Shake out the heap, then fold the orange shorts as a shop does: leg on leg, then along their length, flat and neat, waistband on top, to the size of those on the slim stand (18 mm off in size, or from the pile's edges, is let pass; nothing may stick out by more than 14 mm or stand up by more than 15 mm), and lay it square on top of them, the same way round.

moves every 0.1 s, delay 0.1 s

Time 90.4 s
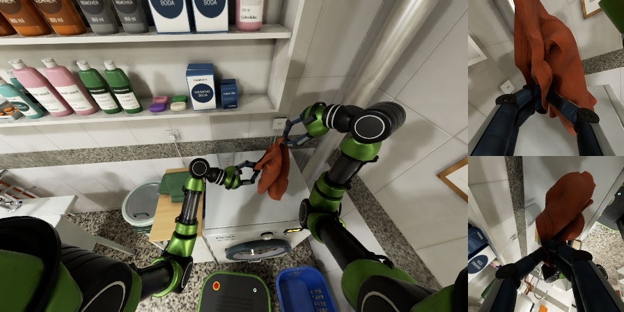C548 R542588348452583528531545416000t500495646i512505647m488504647e570634300 L521631347588515546533550420000t500508646i512493647m488494648e449658263 E505548

Lt500499499i500506499
Lt500491496i500507497m500509496
Lt500478488i500517491m500519490
Lt500468480i500524486m500526485
Lt500466477i500526484m500529482
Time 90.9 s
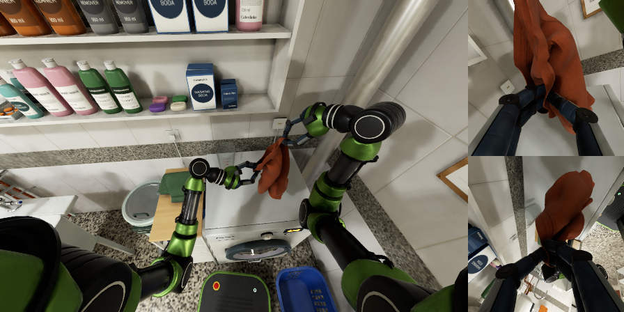C548 R542588348452583528531545416000t500495646i512505647m488504647e570634300 L521631347588515546533550420000t500507646i512496647m488496648e449658263 E505548

hold
hold
hold
hold
hold
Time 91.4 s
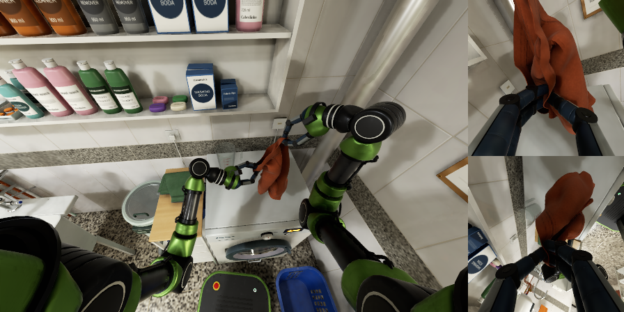C548 R542588348452583528531545416000t500495646i512505647m488504647e570634300 L521631347588515546533550420000t500506646i512497646m488496648e449658263 E505548

hold
hold
hold
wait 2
R501500498 L499497501505501504500
R502500498 L498495504511501507500
